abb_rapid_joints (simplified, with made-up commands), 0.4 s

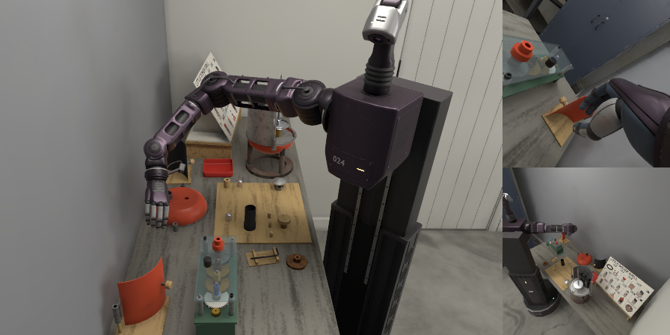R joints 55 84 -85 85 149 -40 -103, 429 -387 211, 25 8 -96, 48 85 20, 22, tips 13 22 105, 18 57 105, 4 57 105, -10 57 102, -23 58 92. Torso joints 801. Base. Camera 977 425 983, -64 -56 -52, -67 74 3
MoveAbsJ [54.9,83.7,-84.8,85.2,149.4,-40.0,-103.2], v10, fine, tool0;
g_MoveTo 21.9;
Set_thumb [12.6,22.1,104.6];
Set_index [18.0,56.6,105.3];
Set_middle [3.6,56.6,105.3];
Set_ring [-10.2,57.0,101.9];
Set_little [-22.8,58.4,92.2];
Set_torso [800.6];
Set_base [0.0,0.0,0.0];

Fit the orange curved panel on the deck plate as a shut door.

MoveAbsJ [66.1,67.9,-85.6,74.7,127.3,-53.4,-85.5], v200, fine, tool0;
Set_thumb [12.6,22.6,104.6];
Set_index [18.1,56.1,105.0];
Set_middle [2.9,56.5,105.2];
Set_ring [-10.2,57.0,101.8];
Set_little [-22.7,57.7,92.2];
